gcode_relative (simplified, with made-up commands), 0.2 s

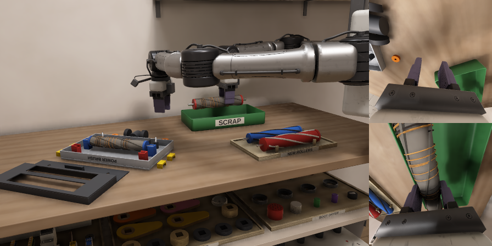R 536 37 104, 0 0 -100, 83 -56 0, 42. L 668 266 98, 1 -1 -100, 36 -93 1, 39. Base. Camera -146 1058 352, 64 -72 -27, -75 -66 -3

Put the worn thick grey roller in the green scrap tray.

T1 G91 G1 X0.0 Y0.0 Z0.0 A0.0 B0.0 C0.0 S32.2
M100 (base) -13.3 -23.5 0.0
